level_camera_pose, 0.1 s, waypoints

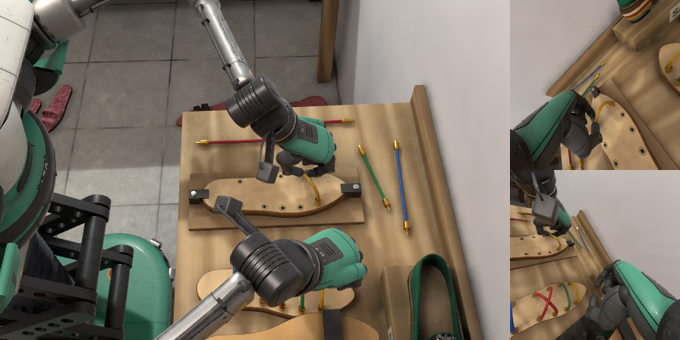R 66 800 333, 0 100 -1, 80 1 60, 8, tips 17 31 106, 18 63 107, 6 44 74, -10 40 66, -21 39 59. L 55 885 552, -13 99 8, -99 -12 -5, 0, tips 17 -37 107, 19 -52 108, 7 -44 66, -10 -42 59, -22 -41 54. Base. Camera 1813, -3 84 54, 100 3 0
R517700333500600499580501560008t500500500i500500500m500500500r500500500l500500500 L514721388487599508401488495000t500500500i500500500m500500500r500500500l500500500 B500500500

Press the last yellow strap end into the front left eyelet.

R517700333500600500580500560009t500499500i500500501l500500499 L516721388490599501401490511000t501495497i501505497r500501500l501501501
